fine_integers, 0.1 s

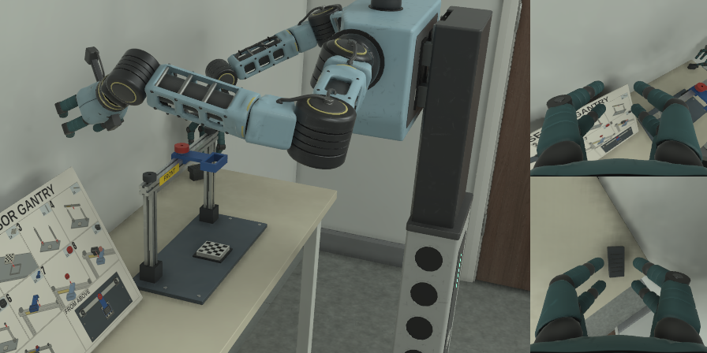R 552 -248 79, 22 0 -98, 80 -57 18, 37, tips 19 -27 131, 19 27 131, -19 27 131, -19 -27 131. L 485 440 401, 70 -42 -57, -51 -86 0, 38, tips 18 27 131, 19 -27 131, -19 -27 131, -19 27 131. Base. Camera -283 1666 924, 30 -87 -40, -94 -34 4
55220,-24762,7945,26780,13976,2956,3724,1866,-2677,13121,1857,2667,13081,-1857,2669,13084,-1857,-2684,13102,48462,44034,40091,24933,-6884,13003,3828,1846,2740,13117,1857,-2709,13098,-1857,-2668,13090,-1857,2654,13129,0,0,0

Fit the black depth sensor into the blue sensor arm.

55285,-24773,7831,26754,13971,3029,3707,1866,-2675,13116,1857,2676,13075,-1857,2678,13078,-1857,-2692,13096,48445,44034,40100,24927,-6880,13004,3830,1842,2737,13120,1857,-2710,13177,-1857,-2592,13105,-1857,2687,13135,-7,14,0
